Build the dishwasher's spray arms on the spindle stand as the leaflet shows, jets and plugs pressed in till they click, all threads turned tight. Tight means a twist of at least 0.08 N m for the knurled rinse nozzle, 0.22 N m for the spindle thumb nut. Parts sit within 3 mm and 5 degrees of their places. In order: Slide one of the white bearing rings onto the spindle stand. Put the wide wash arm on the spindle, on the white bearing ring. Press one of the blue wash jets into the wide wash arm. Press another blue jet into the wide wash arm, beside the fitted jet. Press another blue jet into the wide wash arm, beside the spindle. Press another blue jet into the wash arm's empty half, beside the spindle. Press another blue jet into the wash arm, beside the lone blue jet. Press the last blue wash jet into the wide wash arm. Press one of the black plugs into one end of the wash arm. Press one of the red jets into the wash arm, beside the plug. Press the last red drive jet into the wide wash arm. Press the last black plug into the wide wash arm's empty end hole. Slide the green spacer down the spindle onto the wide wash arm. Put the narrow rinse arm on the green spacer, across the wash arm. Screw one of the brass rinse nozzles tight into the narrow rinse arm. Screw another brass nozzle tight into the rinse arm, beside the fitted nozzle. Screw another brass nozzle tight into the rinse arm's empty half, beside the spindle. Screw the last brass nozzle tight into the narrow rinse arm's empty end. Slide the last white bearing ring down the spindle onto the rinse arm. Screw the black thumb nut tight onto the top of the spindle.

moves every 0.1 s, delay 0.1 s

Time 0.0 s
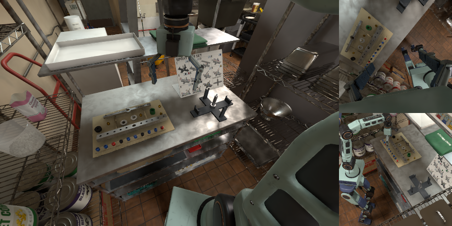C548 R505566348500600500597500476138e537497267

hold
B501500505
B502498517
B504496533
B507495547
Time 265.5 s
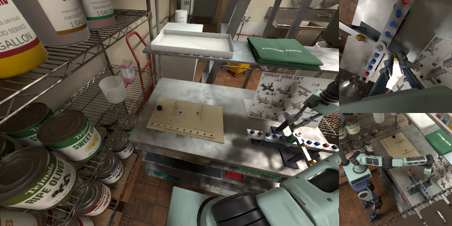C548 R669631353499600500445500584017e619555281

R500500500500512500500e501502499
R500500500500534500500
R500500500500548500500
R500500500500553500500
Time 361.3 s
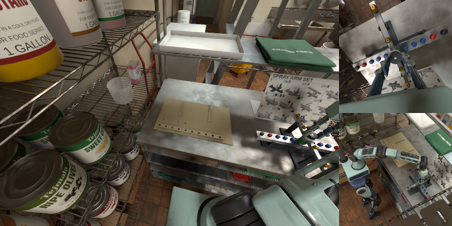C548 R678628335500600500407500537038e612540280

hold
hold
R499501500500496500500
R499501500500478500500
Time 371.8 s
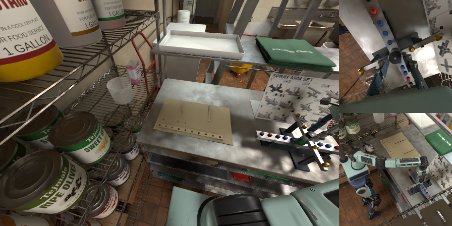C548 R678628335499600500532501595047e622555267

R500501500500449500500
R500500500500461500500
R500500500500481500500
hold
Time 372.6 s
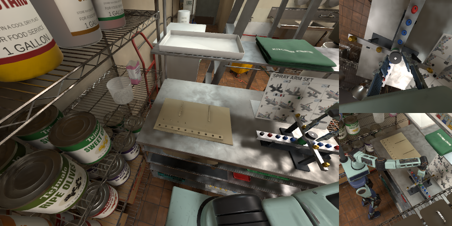C548 R678628335500600500458500591044e623557266

R500500500500500500460
hold
hold
R500500500500504500500
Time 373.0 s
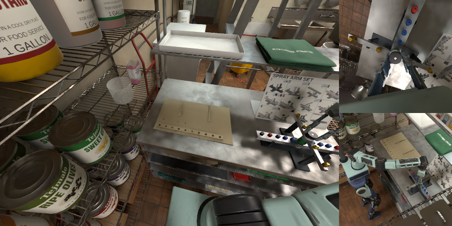C548 R678628335500600500458500591038e623557266

R500500500500522500500e500500500
R500500500500541500500
R500500500500551500500
R500500500500552500500e498495502
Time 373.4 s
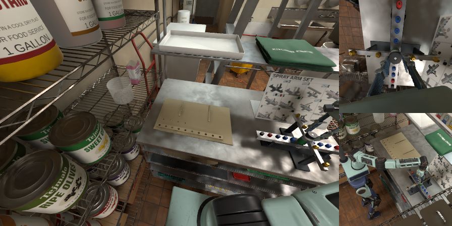C548 R678628335500600500500500600038e623556266

R500500500500551500500
R500500500500552500500
R500500501500551500500e498496503
R500500501500552500500
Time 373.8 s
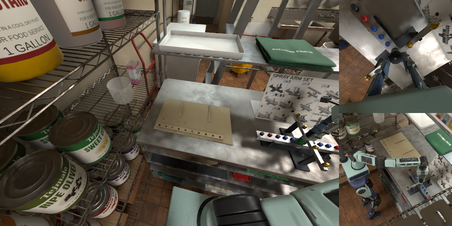C548 R678628335500600500571500571038e622553268

R500500501500551500500
R501500501500552500500
R501500501500551500500e497496503
R501500501500552500500
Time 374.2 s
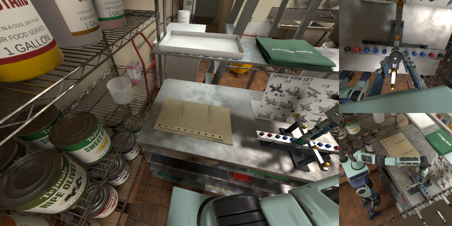C548 R678628335500600499600500500038e621551269

R501500501500552500500
R501500501500551500500
R501500501500552500500e496495503
R502500501501551500500
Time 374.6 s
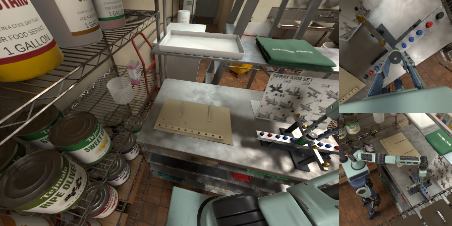C548 R678628335500600499571500429038e619548271

R502500501500551499500
R502500501500552499500
R502500501500552499500e496495503
R502500500500552499500
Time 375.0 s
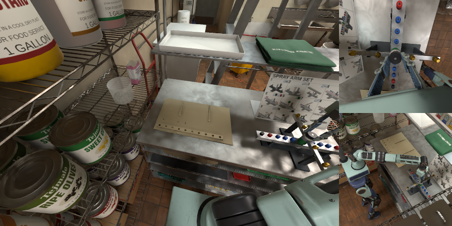C548 R678628335499600500499500400038e617545273

R502500500500551500500
R502500500500552500500
R502500500500552499500e496495506
R501500500499552499500
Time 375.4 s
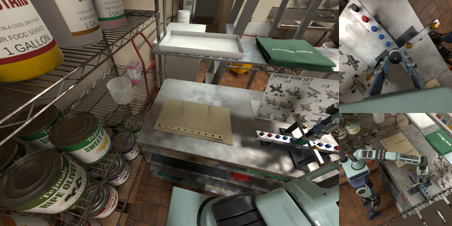C548 R678628335499600500429500429038e615543276

R502500500500552500500
R501500500500551500500
R501500500499551500500e496497506
R501500500499548500500
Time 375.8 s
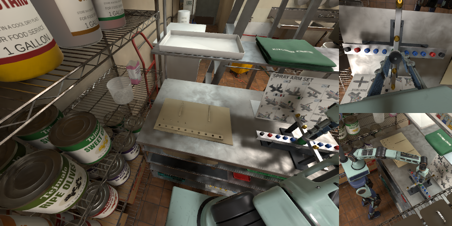C548 R678628335500600500400500500038e613541278

R501500499500531500500
hold
hold
hold
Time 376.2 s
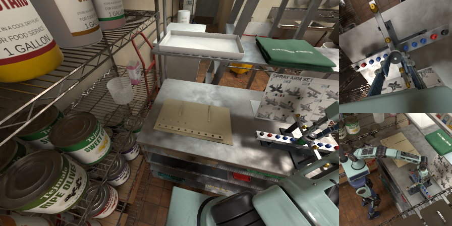C548 R678629335500600500407500537038e612540280

R501500500500500500510
R501500500500500500509
hold
hold
R499500500500488500500
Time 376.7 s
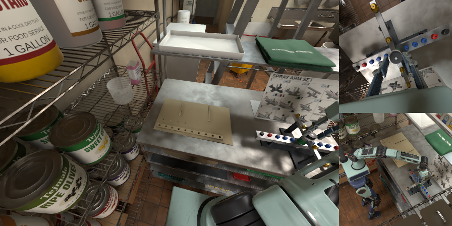C548 R678629335500600500407500537047e612541280

R499500500500467500500
R500500500500453500500
R500501499500449500500e506506492
R500500499500448500500
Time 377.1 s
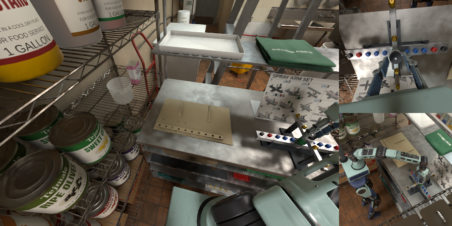C548 R678629335500600500400500495047e613541279

R500500500500448500500
R500500501500449500500e506506493
R500500501500448500500
R501500499500448500500
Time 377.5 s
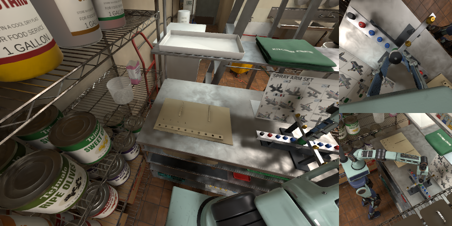C548 R678628335500600500433500426047e615543276

R500500500500449500500
R500500500500449500500e505507493
R500500500500449500500
R500500500500449500500
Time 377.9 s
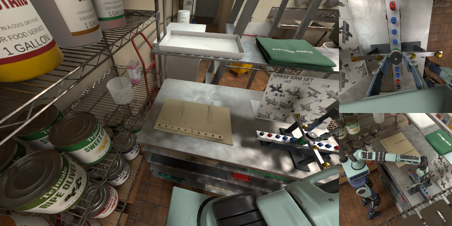C548 R678628335500600500505500400047e617546273

R500500500500449500500
R500501500500449500500e505507494
R500500500500449500500
R500500500500448500500
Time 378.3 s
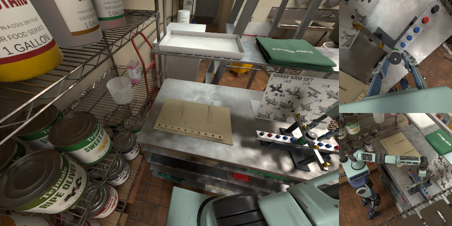C548 R678628335500600500574500433047e619548271

R500500500500449500500e504507496
R500500500500449500500
R500500500500448500500
R500501500500448499500e504507496
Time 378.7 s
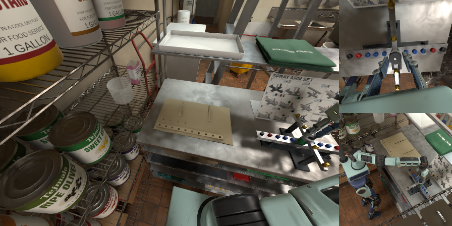C548 R678628335500600500600500505047e621551269

R500500500500448499500
R500500499500449500500
R500500500500449500500e504507498
R500501500500448500500
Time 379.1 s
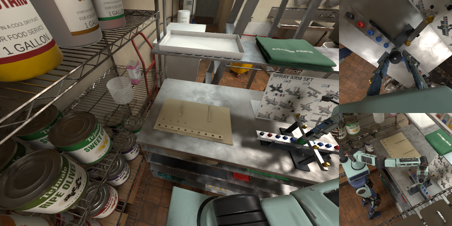C548 R678628335500600500567500574047e622553268

R500500500500449500500
R500500500500449500500e503507498
R500500500500448500500
R500500500500460499500
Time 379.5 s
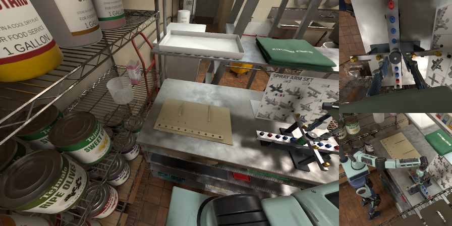C548 R678628335499600500496500600047e623556266

R500500501500482499500
R500500500500495500500
hold
R500500500
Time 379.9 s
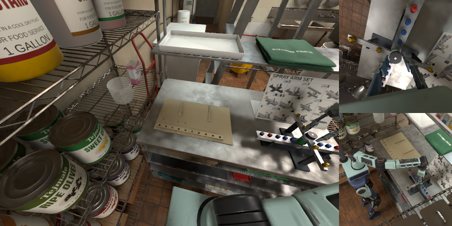C548 R678629335500600500459500591047e624557266

R500500500500501500460
R500500500500500500460
R500500500500500500460
R500500500500500500461
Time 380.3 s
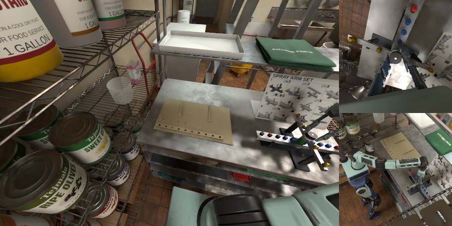C548 R678629335500600500460500591039e624557266

hold
hold
R500500500500513500500
R500500500500535500500e500499501
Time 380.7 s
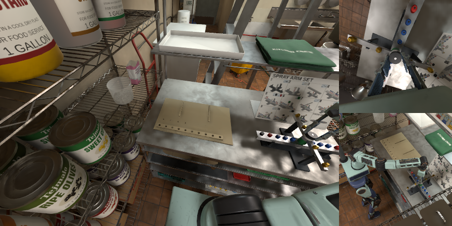C548 R678629335500600500460500592038e624557266

R500500500500549500500
R500500500500553500500
R500500500500554500500e498495503
R500500500500554500500
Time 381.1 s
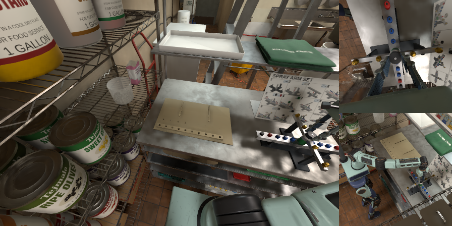C548 R678629335500600500523500597038e623555267

R500500501500554500500
R500500501500555500500
R500500501500554500500e498496504
R500500501500554500500
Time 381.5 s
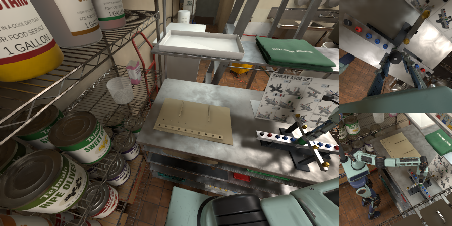C548 R678629335500600500587500548038e621552268

R501500501500554500500
R501500502500554500500
R501500501501554500500e498495503
R501500501501555500500
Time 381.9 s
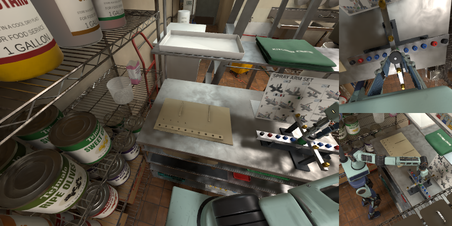C548 R678629335500600499595500469038e620549270

R502500501501555500500
R502500501500554500500
R502500501500554500500e497497504
R502500501500554500500
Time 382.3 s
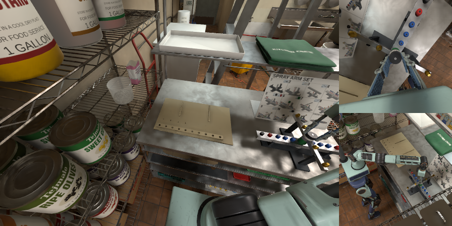C548 R678629335499600499541500409038e618547272

R502500501500555499500
R502500500500555499500
R502500500500555499500
R502500500500554499500e496495505
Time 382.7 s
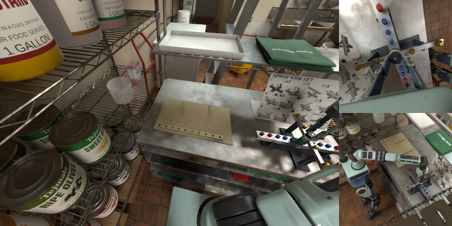C548 R678629335499600500460499408038e616544275

R502500500500555499500
R501500500500555500500
R500500502500543500500
R500500502500521499500
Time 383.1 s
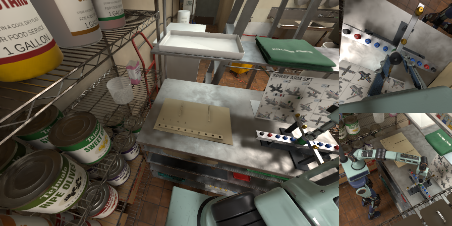C548 R678629335499600500406499465037e614542278

hold
hold
R501500502500502500511
hold
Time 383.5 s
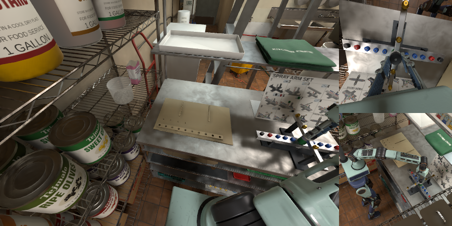C548 R678629335500600499402500482036e613541278

hold
hold
hold
hold
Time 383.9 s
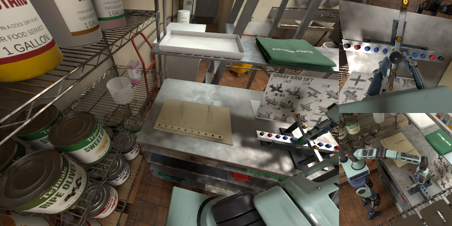C548 R678629335500600499401500484047e613542279

R500491500500500500523
R499480499
R498469497e496490494
R498463493
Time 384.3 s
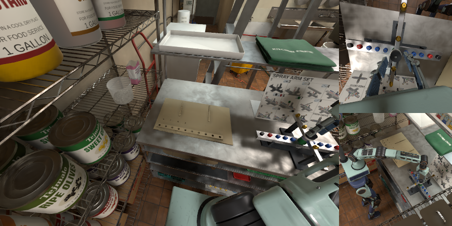C548 R678623335500600499401500484061e612540278

R498464487
R496470484
R496480487
R498488491
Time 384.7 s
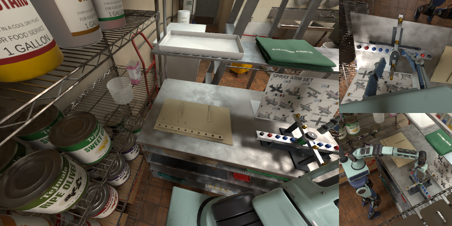C548 R677609329500600500401500484070e609534274

R499495496
hold
hold
hold
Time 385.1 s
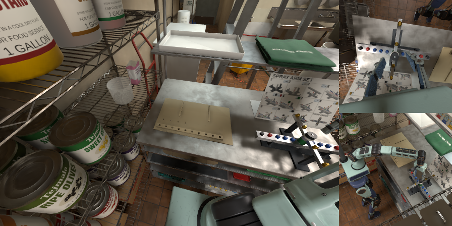C548 R676606328500600500401500484070e608531273

hold
hold
hold
hold
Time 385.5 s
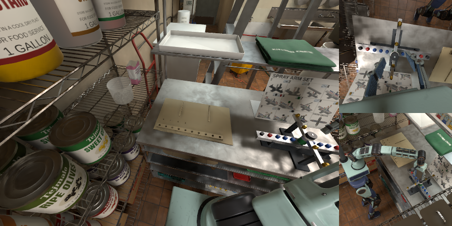C548 R676606328500600499401500484070e608532273

hold
hold
hold
hold
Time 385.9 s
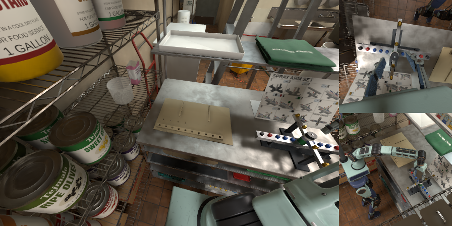C548 R676606328500600499401500484070e608532273

done
